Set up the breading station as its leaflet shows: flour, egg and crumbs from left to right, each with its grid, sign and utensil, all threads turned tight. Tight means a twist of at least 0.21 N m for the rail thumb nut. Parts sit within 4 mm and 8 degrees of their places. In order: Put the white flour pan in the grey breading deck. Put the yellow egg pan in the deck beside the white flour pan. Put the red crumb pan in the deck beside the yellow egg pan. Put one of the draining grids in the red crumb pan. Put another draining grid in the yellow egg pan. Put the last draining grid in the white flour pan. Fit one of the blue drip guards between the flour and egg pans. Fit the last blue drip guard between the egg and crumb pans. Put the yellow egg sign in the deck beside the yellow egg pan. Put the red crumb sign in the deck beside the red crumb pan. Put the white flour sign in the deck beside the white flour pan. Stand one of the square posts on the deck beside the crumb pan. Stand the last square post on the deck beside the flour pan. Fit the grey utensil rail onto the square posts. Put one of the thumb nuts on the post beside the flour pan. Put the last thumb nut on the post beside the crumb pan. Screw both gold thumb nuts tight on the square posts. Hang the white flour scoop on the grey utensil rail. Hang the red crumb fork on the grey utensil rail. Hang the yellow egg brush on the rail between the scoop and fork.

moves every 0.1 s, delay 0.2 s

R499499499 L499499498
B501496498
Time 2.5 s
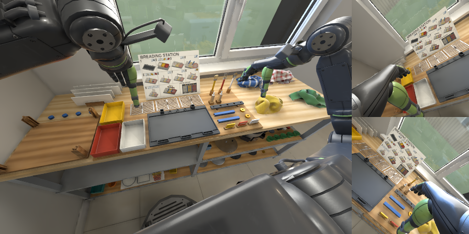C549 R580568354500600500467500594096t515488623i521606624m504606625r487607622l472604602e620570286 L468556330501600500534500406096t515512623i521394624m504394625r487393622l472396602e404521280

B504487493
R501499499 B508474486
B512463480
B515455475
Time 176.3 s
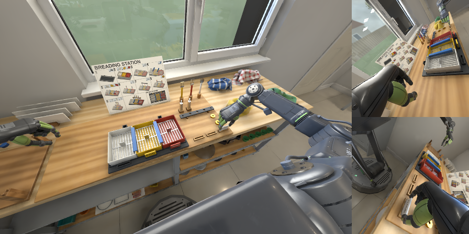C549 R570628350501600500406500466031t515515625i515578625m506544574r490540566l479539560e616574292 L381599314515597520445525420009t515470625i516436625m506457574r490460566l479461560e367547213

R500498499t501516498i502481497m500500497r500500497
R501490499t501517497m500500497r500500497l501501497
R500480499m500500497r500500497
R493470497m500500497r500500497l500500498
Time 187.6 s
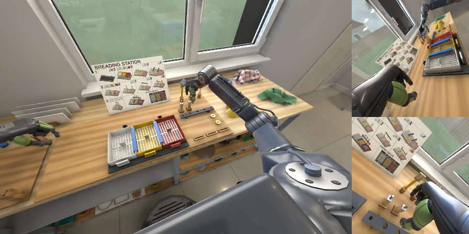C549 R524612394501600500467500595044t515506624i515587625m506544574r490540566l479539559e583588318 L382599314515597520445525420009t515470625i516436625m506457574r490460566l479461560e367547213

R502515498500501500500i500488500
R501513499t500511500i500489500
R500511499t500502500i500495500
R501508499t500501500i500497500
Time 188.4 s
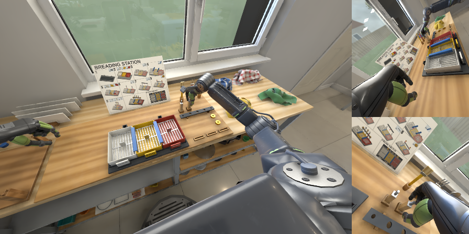C549 R525621393501600500468500595022t515521624i515572625m506544574r490540566l479539559e583591316 L382599314515597520445525420009t515470625i516436625m506457574r490460566l479461560e367547213

Rt500501500i500502500m500500501
Rm500500501
Rt500502501i500497501
Ri500497500
Rt500504500i500495500
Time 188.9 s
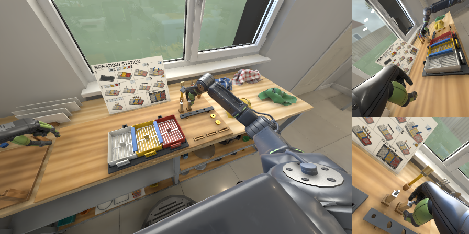C549 R525621393501600500468500595019t515523624i515570625m506544575r490540566l479539559e583591316 L382599314515597520445525420009t515470625i516436625m506457574r490460566l479461560e367547213

Rt500505500i500495500
Rt500505500
Rt500504500i500495500
Rt499504500i500494500
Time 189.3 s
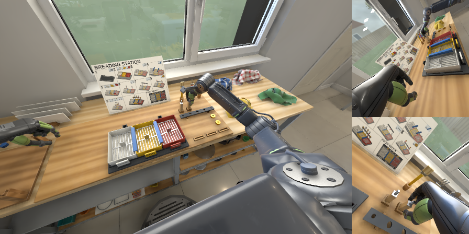C549 R525621393501600500468500595012t515528624i516565626m506544575r490540566l479539559e583591316 L382599314515597520445525420009t515470625i516436625m506457574r490460566l479461560e367547213

Rt499504500i500494500
Rt500502500i500499500
Rt501506498i501493497m500500499
Rt501513496i502487495m500500497r500500497l500500498
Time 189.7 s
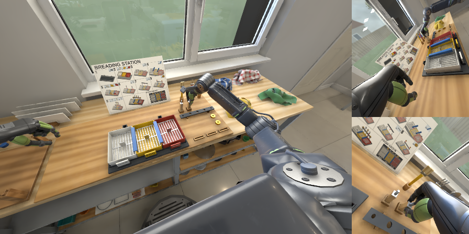C549 R525621393501600500468500595005t515532625i515560626m506544575r490540566l479539559e583591316 L382599314515597520445525420009t515470625i516436625m506457574r490460566l479461560e367547213

Rt502517494i503482493l501500497
R501498500t502517494i503484494m500500497r500500497
R501491499t502517494i503483494m500500497r500500497l501501497
R501482499m500500497r500500497
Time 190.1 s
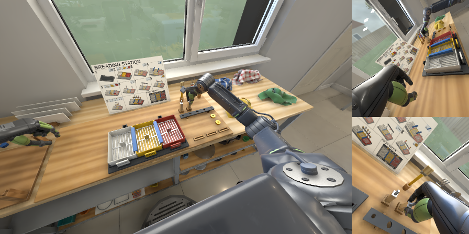C549 R525621393501600500468500595004t515533624i516559625m506544572r490540563l479539557e583591316 L382599314515597520445525420009t515470625i516436625m506457574r490460566l479461560e367547213

R500471499m500500497r500500497l500500498
R499462498m500500497r500500497l500500498
R494452496
R489445493m500500497r500501498l500501498
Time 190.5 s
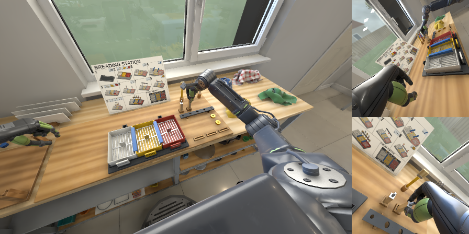C549 R525614393501600500468500595003t515534624i516559626m506544569r490540560l479540554e583589317 L382599314515597520445525420009t515470625i516436625m506457574r490460566l479461560e367547213

R478446487
R469453481m500500497
R459467476500499500500r499501499l500501499
R452480472
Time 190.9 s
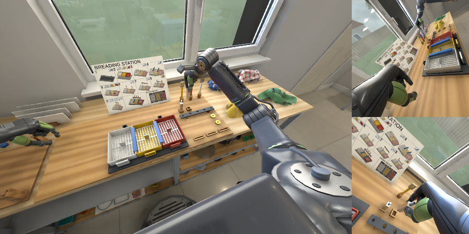C549 R519592390501600500468500595003t515534624i516559626m506544565r491541557l479541552e578581324 L382599314515597520445525420009t515470625i516436625m506457574r490460566l479461560e367547213

R450494469
R450505469m500501499r500502499
R454518472e471509500
R461530476
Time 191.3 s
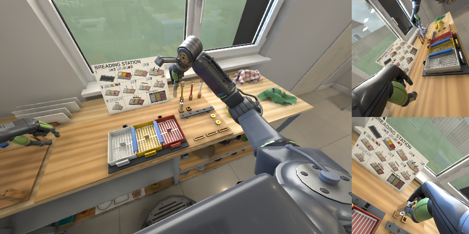C549 R499583379501600500468500595003t515534624i516559626m507544564r490542556l478542551e564579329 L382599314515597520445525420009t515470625i516436625m506457574r490460566l479461560e368547213

R473538482
R485540489
R494535494
R498527497
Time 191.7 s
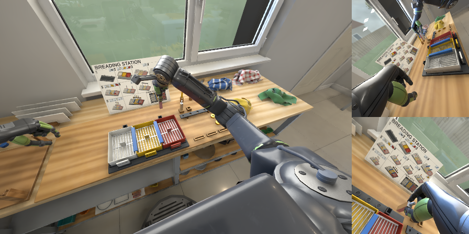C549 R482595369501600501468500595004t515534624i516559626m507545563r490543556l478542551e554585328 L382599314515597520445525420009t515470625i516436625m506457574r490460566l479461560e368547213

R500514499
hold
hold
hold
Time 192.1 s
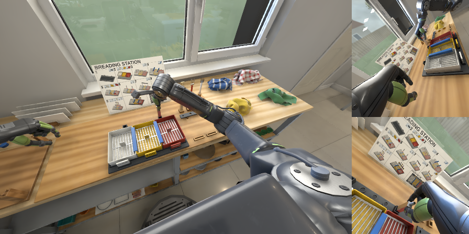C549 R479607368501600500468500595004t515534624i516559626m507545563r490543556l478542551e554591325 L382599314515597520445525420009t515470625i516436625m506457574r490460566l479461560e368547213

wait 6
R502501500501500501500
R503504500
R503505500
R502504500
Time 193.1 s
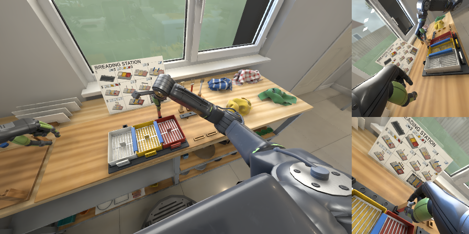C549 R479608368500600501468499595004t515534624i516559626m507545563r490543556l478542551e555591324 L382599314515597520445525420009t515470625i516436625m506457574r490460566l479461560e368547213

R501504500
R501504500
R501504499
R501504499
